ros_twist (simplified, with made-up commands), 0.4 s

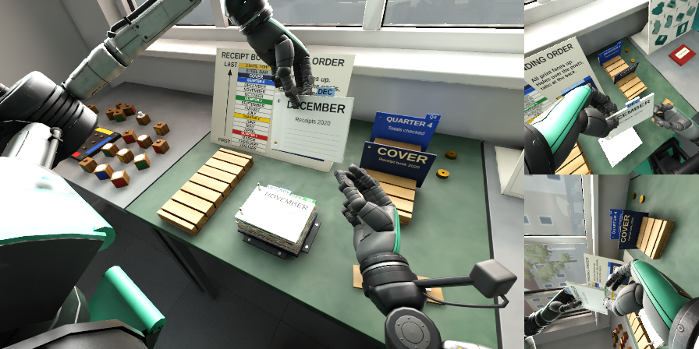R 437 140 949, 34 85 39, 86 -12 -49, 19, tips 15 30 125, 24 64 125, 7 64 126, -10 40 66, -21 39 59. L 493 265 1027, -40 -44 -80, -91 10 40, 0, tips 14 -39 124, 24 -54 125, 4 -52 125, -10 -43 56, -22 -42 51. Base. Head 38 36. Camera 152 54 1240, 52 50 -70, 60 -79 -12

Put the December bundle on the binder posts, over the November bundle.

right_twist: {linear: {x: 0.014, y: -0.012, z: 0.021}, angular: {x: 0.03, y: -0.22, z: 0.05}}
right_gripper: {position: 0.019}
right_thumb: {thumb_x: 0.000, thumb_y: 0.000, thumb_z: 0.000}
right_index: {index_x: 0.000, index_y: 0.000, index_z: 0.000}
right_middle: {middle_x: 0.000, middle_y: 0.000, middle_z: 0.000}
right_ring: {ring_x: 0.000, ring_y: 0.000, ring_z: 0.000}
right_little: {little_x: 0.000, little_y: 0.000, little_z: 0.000}
left_twist: {linear: {x: 0.000, y: 0.000, z: 0.000}, angular: {x: 0.00, y: 0.00, z: 0.00}}
left_gripper: {position: 0.000}
left_thumb: {thumb_x: -0.004, thumb_y: 0.001, thumb_z: 0.002}
left_index: {index_x: 0.000, index_y: 0.000, index_z: 0.000}
left_middle: {middle_x: 0.000, middle_y: 0.000, middle_z: 0.000}
left_ring: {ring_x: 0.000, ring_y: 0.000, ring_z: 0.000}
left_little: {little_x: 0.000, little_y: 0.000, little_z: 0.000}
cmd_vel: {linear: {x: 0.000, y: 0.000}, angular: {z: 0.000}}
head: {pan: 0.00, tilt: 0.00}
